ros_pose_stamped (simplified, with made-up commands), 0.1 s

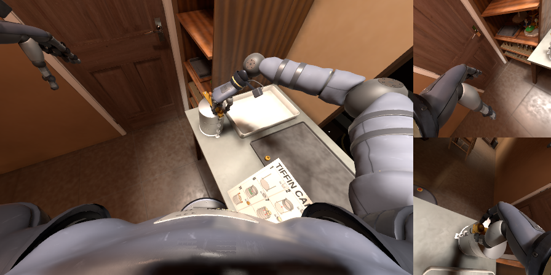R 526 -63 1012, -1 0 -100, -19 98 0, 17, tips 15 24 124, 16 66 125, 7 45 65, -10 42 58, -22 41 53. L 480 401 1242, 0 0 -100, -100 0 0, 96, tips 15 12 123, 21 -106 124, 4 -106 125, -13 -107 122, -28 -104 102. Base. Camera 117 0 1485, 51 0 -86, 0 -100 0
right_pose: {position: {x: 0.5260, y: -0.0626, z: 1.0121}, orientation: {x: 0.096, y: -0.995, z: -0.001, w: 0.003}}
right_gripper: {position: 0.0166}
right_thumb: {thumb_x: 0.0155, thumb_y: 0.0239, thumb_z: 0.1239}
right_index: {index_x: 0.0164, index_y: 0.0663, index_z: 0.1250}
right_middle: {middle_x: 0.0067, middle_y: 0.0446, middle_z: 0.0651}
right_ring: {ring_x: -0.0099, ring_y: 0.0422, ring_z: 0.0578}
right_little: {little_x: -0.0220, little_y: 0.0405, little_z: 0.0527}
left_pose: {position: {x: 0.4797, y: 0.4011, z: 1.2422}, orientation: {x: 0.707, y: -0.707, z: 0.000, w: 0.000}}
left_gripper: {position: 0.0960}
left_thumb: {thumb_x: 0.0151, thumb_y: 0.0120, thumb_z: 0.1231}
left_index: {index_x: 0.0211, index_y: -0.1057, index_z: 0.1242}
left_middle: {middle_x: 0.0040, middle_y: -0.1062, middle_z: 0.1253}
left_ring: {ring_x: -0.0125, ring_y: -0.1069, ring_z: 0.1215}
left_little: {little_x: -0.0281, little_y: -0.1044, little_z: 0.1022}
base: {forward: 0.0000, left: 0.0000, turn_left: 0.000}

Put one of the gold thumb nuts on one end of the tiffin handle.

right_pose: {position: {x: 0.5261, y: -0.0625, z: 1.0123}, orientation: {x: 0.096, y: -0.995, z: -0.001, w: 0.003}}
right_gripper: {position: 0.0127}
right_thumb: {thumb_x: 0.0011, thumb_y: 0.0281, thumb_z: 0.1239}
right_index: {index_x: 0.0297, index_y: 0.0626, index_z: 0.1249}
right_middle: {middle_x: 0.0067, middle_y: 0.0447, middle_z: 0.0662}
right_ring: {ring_x: -0.0099, ring_y: 0.0422, ring_z: 0.0598}
right_little: {little_x: -0.0209, little_y: 0.0403, little_z: 0.0543}
left_pose: {position: {x: 0.4797, y: 0.4010, z: 1.2424}, orientation: {x: 0.707, y: -0.707, z: 0.000, w: 0.000}}
